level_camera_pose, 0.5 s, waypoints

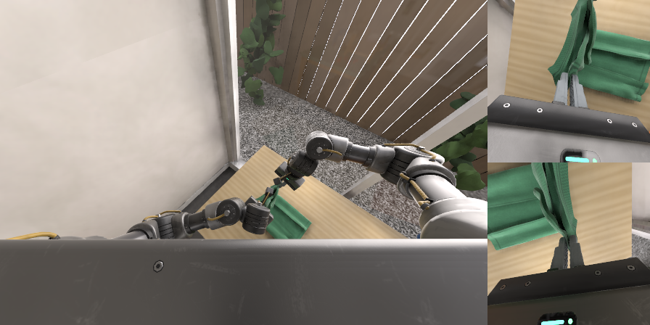R 166 682 310, -20 98 7, -69 -19 70, 6. L 66 685 205, 14 89 43, 73 20 -65, 6. Base. Head 0 58. Camera 839, 0 85 53, 100 0 0
R542670327480598507431481570006 L516671301514589543573520435006 B500500500 E500500

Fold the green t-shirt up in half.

R543670326479598507431480570005 L518671300514589544573521435006
